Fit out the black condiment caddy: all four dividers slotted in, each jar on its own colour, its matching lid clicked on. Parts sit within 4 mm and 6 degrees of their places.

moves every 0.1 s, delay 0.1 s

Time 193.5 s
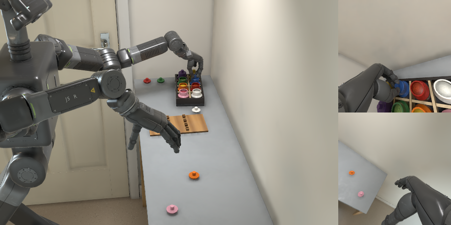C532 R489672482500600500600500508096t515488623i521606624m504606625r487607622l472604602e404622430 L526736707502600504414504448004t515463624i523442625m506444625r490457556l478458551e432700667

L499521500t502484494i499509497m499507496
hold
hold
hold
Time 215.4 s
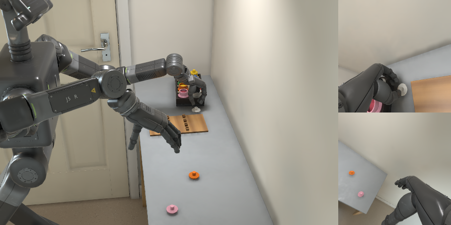C532 R489672482500600500600500508096t515488623i521606624m504606625r487607622l472604602e404622430 L527744659500600500414500449019t515470625i523436626m507436625r490460566l479461560e430714658

hold
hold
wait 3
L500506500
L500513501500501500500t500496500i501503500m500503500
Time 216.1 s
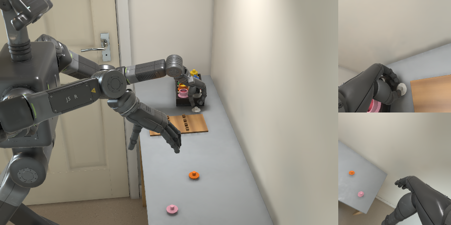C532 R489672482500600500600500508096t515488623i521606624m504606625r487607622l472604602e404622430 L527744659500600500414500449019t515470625i523436626m507436625r490460566l479461560e429714658

L499515500t500494500i501505500m500505500
L499511500t500494500i500506500m500505500
L500506500t500494500i500506500m500505500
Lt500499500i500506500m499500500
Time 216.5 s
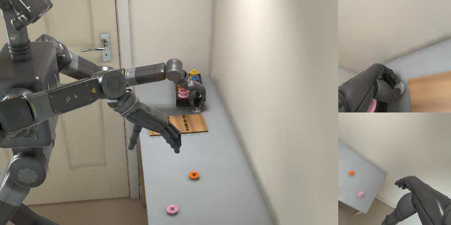C532 R489672482500600500600500508096t515488623i521606624m504606625r487607622l472604602e404622430 L527749659500600500413500450010t515465625i524441626m507441625r490460566l479461560e428715657

Li500506500
Lt500494498i499502499m500503499
Lt501487496i498504498m500506498r500500498l500500498
L499500501t501484495i498505497m500507497r500500497
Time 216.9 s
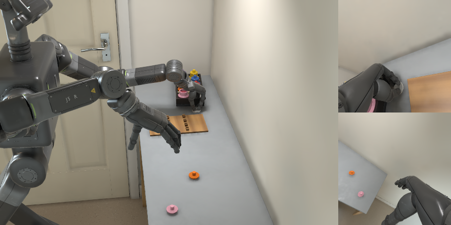C532 R489672482500600500600500508096t515488623i521606624m504606625r487607622l472604602e404622430 L527750659500600500413500450006t515465625i524446626m506441625r490460566l479461560e428715657

Lt501486495r500500497l501500497
Lt501487496m500507497r500500497
Lr500500497l501499497
Lr500500497
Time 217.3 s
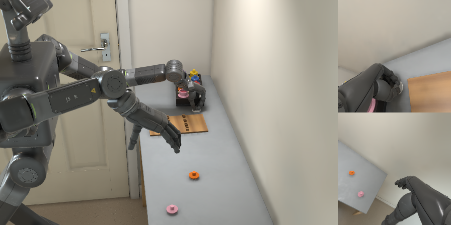C532 R489672482500600500600500508096t515488623i521606624m504606625r487607622l472604602e404622430 L527750659500600500413500450004t516463624i523446625m506441625r490460562l479461556e428715657

L500500500
L500500501m499508497r500499497l500500498
hold
L500500501
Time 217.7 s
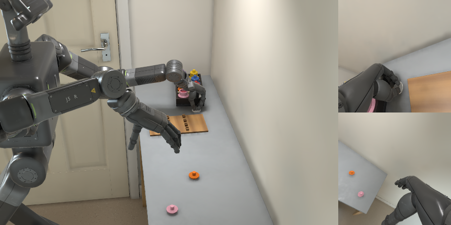C532 R489672482500600500600500508096t515488623i521606624m504606625r487607622l472604602e404622430 L527750659500600500413500450004t515463625i523446625m506441625r490460559l479460553e428715657

Lt500487496r499499498l500499498
hold
L500499500
L500496500i499505498r500498499l500499499
L500491500
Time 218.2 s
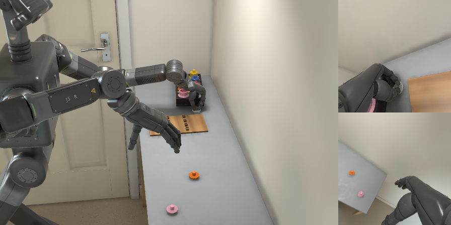C532 R489672482500600500600500508096t515488623i521606624m504606625r487607622l472604602e404622430 L527750659500600500413500450004t515463625i523446625m506442625r490459556l478459551e429715657

L500484501
L499476500
L499468500
L500459502
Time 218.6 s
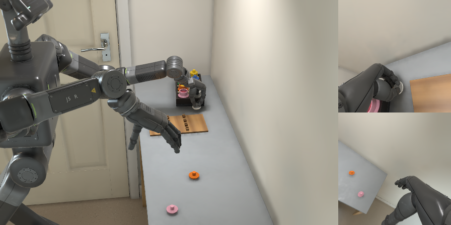C532 R489672482500600500600500508096t515488623i521606624m504606625r487607622l472604602e404622430 L527745659500600500413500450004t515463625i523446625m506441626r490457556l478458551e429714658

L500453508
L501457520500499500500
L501474537500498500500
L501492542500498500500
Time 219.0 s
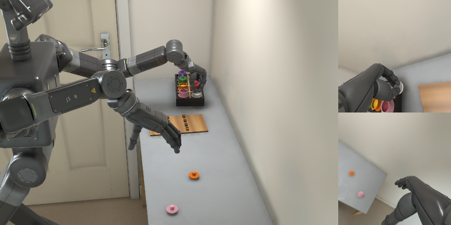C532 R489672482500600500600500508096t515488623i521606624m504606625r487607622l472604602e404622430 L527727662500600500414500450004t515463625i523446625m506441626r490457556l478458551e433708661

L501501538i499504499m500508496
L501507524m500509496
L500509511t500487495
L500508502t500486495
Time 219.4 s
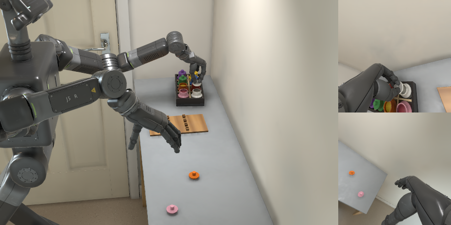C532 R489672483500600500600500508096t515488623i521606624m504606625r487607622l472604602e404622430 L528726677500600500414500448004t515463625i524446625m506441626r490457556l478458551e432704664

Li499505498
hold
L499499500
Lt500485495m499510495
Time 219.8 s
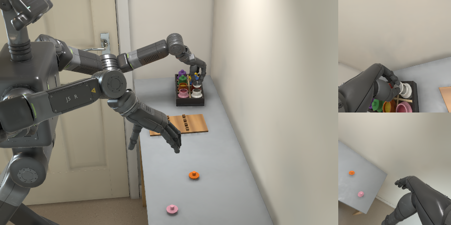C532 R489672482500600500600500508096t515488623i521606624m504606625r487607622l472604602e404622430 L528729678500600500414500448004t515463625i524446625m506441626r490457556l478458551e432705664

hold
hold
Lt500484494
L499498500m500510495
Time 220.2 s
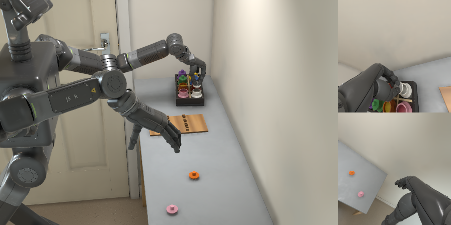C532 R489672482500600500600500508096t515488623i521606624m504606625r487607622l472604602e404622430 L528729678500600500414500448003t515463624i524446625m505442625r490457556l478458551e432705664

hold
Li499505498m500511495
Lt499484494
hold
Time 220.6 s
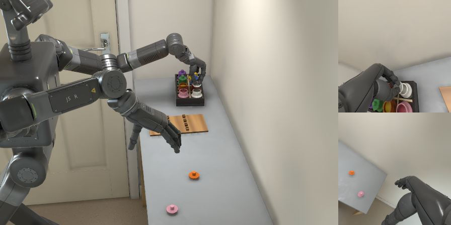C532 R489672482500600500600500508096t515488623i521606624m504606625r487607622l472604602e404622430 L528728678500600500414500448003t515462624i524446625m505441625r490457556l478458551e432705664

hold
hold
hold
L500508500498499500500
L501516500496499500500
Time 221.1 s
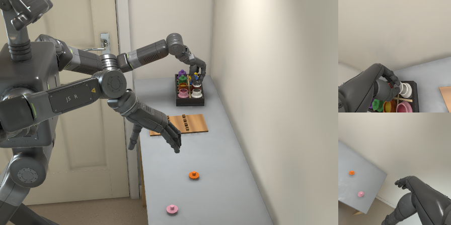C532 R489672482500600500600500508096t515488623i521606624m504606625r487607622l472604602e404622430 L528729678500600500415500448003t515462624i524447625m505441625r490457556l478458551e432705664

L500520500
L500518501498500500500i499504499m500512494
L499517500
L499516500
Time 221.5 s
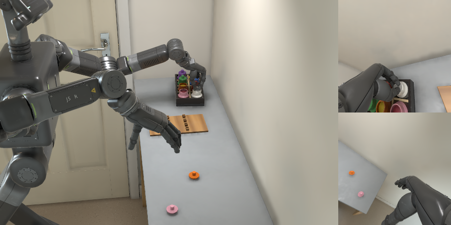C532 R489672482500600500600500508096t515488623i521606624m504606625r487607622l472604602e404622430 L528736678500600496415498447003t515463624i524448625m505442625r490457556l478458551e431707663

L499520500
L500523500t502482493i498505497m500509497
L500523500
hold
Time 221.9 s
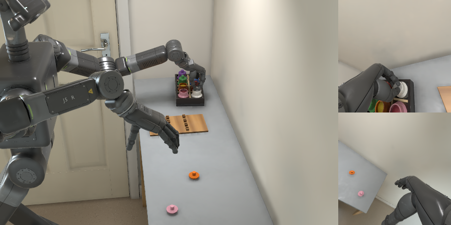C532 R488672481500600500600500509096t515488623i521606624m504606625r487607622l472604602e404622430 L528736678502600496415500447003t515463624i523448624m505442624r490457556l478458551e431708663

hold
hold
L499517500t501486496i499504499m500506498
L499511500t500495499i500501500m500502500
L500506500t500501500i500499500m500499500
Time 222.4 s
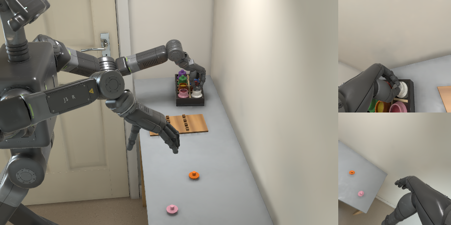C532 R488672482500600500600500509096t515488623i521606624m504606625r487607622l472604602e404621430 L528736678502600496415499448003t515463624i523448624m505442624r490457556l478458551e431707663

L499500500t500502500
L499497500t500502500i500498500m500498500
L499493500t500502500i500497500m500498500
L500487500t500503500i500496500m500497500
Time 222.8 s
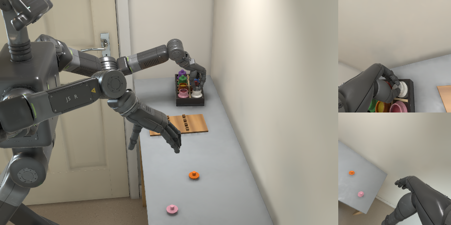C532 R489672482500600500600500508096t515488623i521606624m504606625r487607622l472604602e404622430 L528736677500600496415497448007t515465624i523446624m505440625r490457556l478458551e431707663

L499483498500501500500t500502500
L499481489500502500500t500503500i500494500m501497500r500501504l500501503e502494503
L498481478500503500500t500503500i500494501m501499501
L497485463501504500500r500502507l501502506
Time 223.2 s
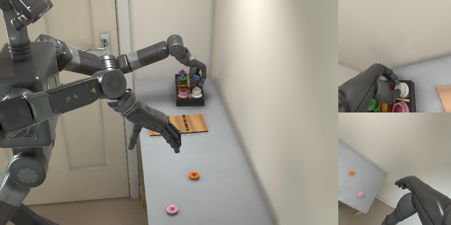C532 R489672482500600500600500508096t515488623i521606624m504606625r487607622l472604602e404622430 L528730676500600496414497449014t515468624i523442624m505437625r490457557l478459551e432705664

L496491450501506500500l500501503
L496497444501507500500i500499500r500499503
L496499443500507500500r500500502l500500502
L495500444500506500500r500500502
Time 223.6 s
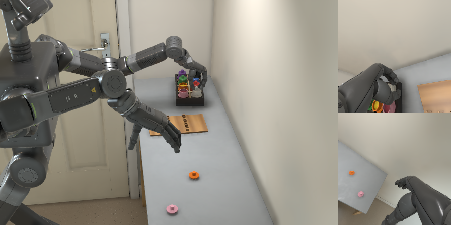C532 R489672482500600500600500508096t515488623i521606624m504606625r487607622l472604602e404622430 L527726658500600497411498455018t515470624i523437625m506436626r490459563l478460556e433708660

L495500444500507500500
L496499444500507500500r500501501l501500501
L496499444500507500500r500501501l501500501
L495499444500507500500
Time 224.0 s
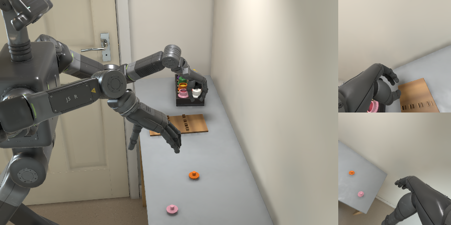C532 R489672482500600500600500508096t515488623i521606624m504606625r487607622l472604602e404622430 L525726634500600498407499464019t515470624i523437625m506436626r490459565l478460558e436712653

L495500444500507500500l500501501e512503478
L496499445500507500500
L496500445500507500500
L495499445500507500500
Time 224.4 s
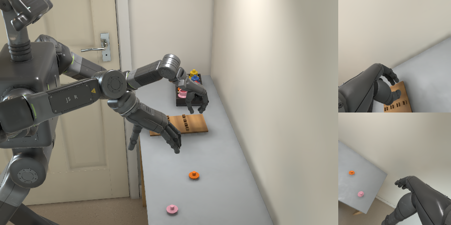C532 R489672482500600500600500508096t515488623i521606624m504606625r487607622l472604602e404622430 L524726611499600498404499473019t515470624i523437625m506436626r490460566l479461559e441714643

L495499446500506500500
L495499445500506500500e513494474
L496499444500507500500e517485483
L496499445500507499500e518483483
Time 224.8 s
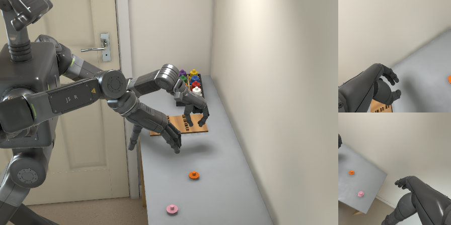C532 R489672482500600500600500508096t515488623i521606624m504606625r487607622l472604602e404622430 L523726587499600499402499482019t515470624i523437625m506436626r490460566l478461559e446714631

L495501446500507500500e514489474
L495502446500507500500e510494466
L496506447500507499500e506497464
L496520455500505499500e500504470
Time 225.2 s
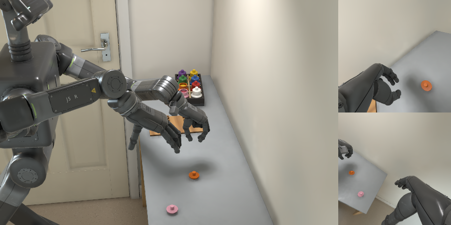C532 R489672482500600500600500508096t515488623i521606624m504606625r487607622l472604602e404622430 L521727564499600500400499492019t515470624i523437625m506436626r490460566l478461559e453708621

L496532464500504500500
L497535480500503500500
L499528492
L499521500
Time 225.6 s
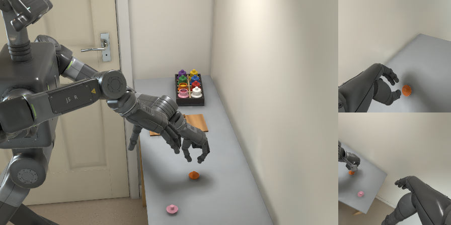C532 R489672482500600500600500508096t515488623i521606624m504606625r487607622l472604602e404622430 L520738549500600501400500499019t515470624i523437625m506436626r490460566l478461559e452711611

L499513501
L499506501
hold
hold
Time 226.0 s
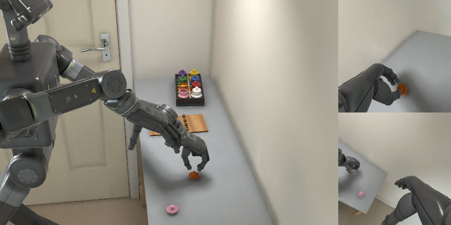C532 R489672482500600500600500509096t515488623i521606624m504606625r487607622l472604602e404622430 L520744548500600500400500499019t515470624i523437625m506436626r490460566l478461559e450713611

hold
hold
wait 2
L500506502
L499513503t500498500i500502500m500503500
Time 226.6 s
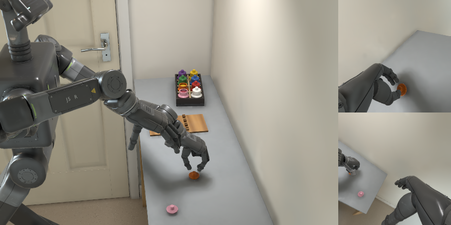C532 R489672482500600500600500508096t515488623i521606624m504606625r487607622l472604602e404622430 L520744548500600500400500499019t515470624i523437625m506436626r490460566l478461559e450714611

L499515503t500496500i500504500m500505500
L499511502499500500500t500496500m500505500
L499506501t500496500i500504500m500506500
L499502501t500496500i500504500m500506500
